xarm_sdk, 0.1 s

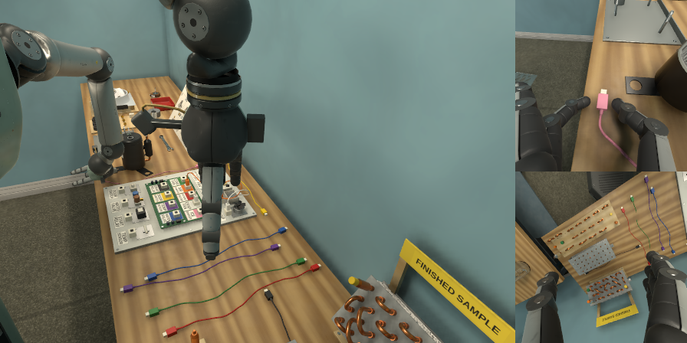R 540 -149 522, 0 0 -100, 0 100 0, 126, tips 0 -75 145, 23 74 147, 0 74 147, -23 74 147. L -10 694 16, -35 68 -64, 90 43 -4, 31, tips 0 25 144, 23 -100 131, 0 -24 146, -23 -101 131. Base. Camera 574 -517 807, 4 85 -53, 100 -2 5
right.set_servo_cartesian([539.8, -148.6, 521.7, 180.0, -0.1, 179.9])
right.set_gripper_position(850)
right.move_thumb(0.0, -75.3, 145.1)
right.move_index(23.0, 73.6, 146.7)
right.move_middle(0.0, 73.6, 146.7)
right.move_ring(-23.0, 73.6, 146.7)
left.set_servo_cartesian([-9.7, 694.2, 16.2, -176.2, -50.0, 112.3])
left.set_gripper_position(208)
left.move_thumb(0.0, 25.0, 144.0)
left.move_index(23.0, -100.1, 131.4)
left.move_middle(0.0, -23.6, 146.3)
left.move_ring(-23.0, -100.8, 130.8)
base.move(0.0, 0.0, 0.0)

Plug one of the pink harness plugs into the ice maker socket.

right.set_servo_cartesian([539.8, -146.9, 522.2, 180.0, -0.1, 179.9])
left.set_servo_cartesian([-9.9, 693.7, 14.0, -174.7, -49.2, 111.3])
left.set_gripper_position(129)
left.move_thumb(0.0, 18.4, 145.1)
left.move_index(23.0, -102.1, 129.4)
left.move_middle(0.0, -16.0, 146.3)
left.move_ring(-23.0, -103.2, 128.5)
base.move(-0.1, 0.0, 0.0)
